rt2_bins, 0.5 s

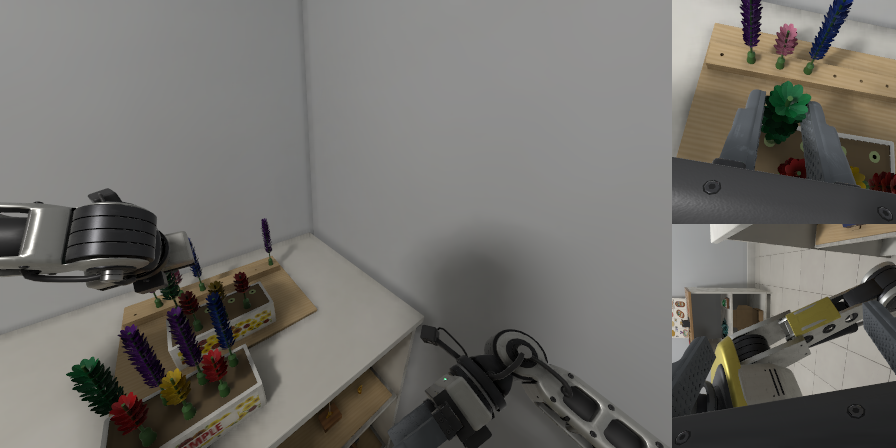R 270 -90 51, -30 85 -43, 50 -24 -83, 110. L 464 304 206, 62 43 -66, 55 -83 -3, 28. Base. Camera 132 -2 458, 90 -2 -44, -3 -100 0

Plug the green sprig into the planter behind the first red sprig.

0 128 128 128 128 128 128 0 128 128 118 128 128 128 255 128 128 128
